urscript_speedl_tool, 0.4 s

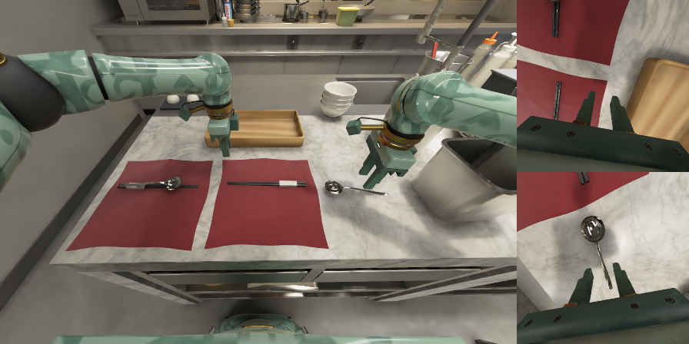R 279 353 289, -1 100 0, 14 0 99, 36. L -97 362 410, 1 100 1, -1 -1 100, 28. Base. Head 0 49. Camera 416, 0 75 66, 100 0 0

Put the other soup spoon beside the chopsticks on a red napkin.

speedl(in_tool([0.005, -0.005, 0.080, 0.00, -0.01, -0.06]), a=5) # right
rq_move(172) # right
speedl(in_tool([0.000, 0.000, 0.000, 0.00, 0.00, 0.00]), a=5) # left
rq_move(191) # left
set_base([0.000, 0.000, 0.000])
set_head([0.00, 0.00])
